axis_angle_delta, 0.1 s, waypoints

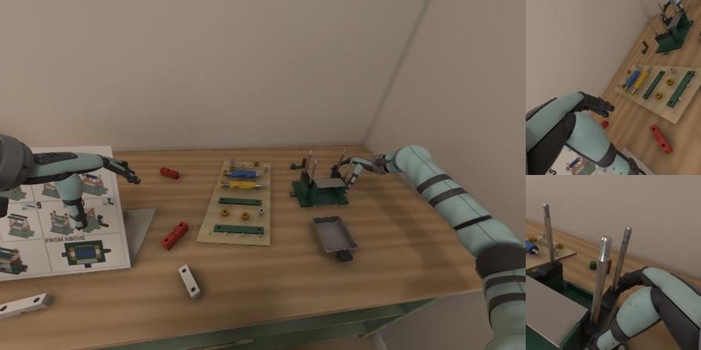R 581 -436 77, 6 56 -83, 100 -6 4, 81, tips 12 -11 103, 20 89 104, 5 90 105. L 440 171 242, 7 -4 -100, -86 50 -8, 81, tips 13 11 103, 21 -89 104, 5 -90 105. Base. Camera 173 -23 477, 75 -22 -63, -24 -97 4

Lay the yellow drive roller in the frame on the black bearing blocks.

right position: -0.1 -1.1 2.1; rotation: 0.81 0.14 0.57 0.6; thumb: 0.0 0.0 0.0; index: 0.0 0.0 0.0; middle: 0.0 0.0 0.0
left position: 0.0 0.0 0.0; rotation: -0.73 0.27 0.63 0.5; thumb: 0.0 0.0 0.0; index: 0.0 0.0 0.0; middle: 0.0 0.0 0.0
base: 0.0 0.0 0.0
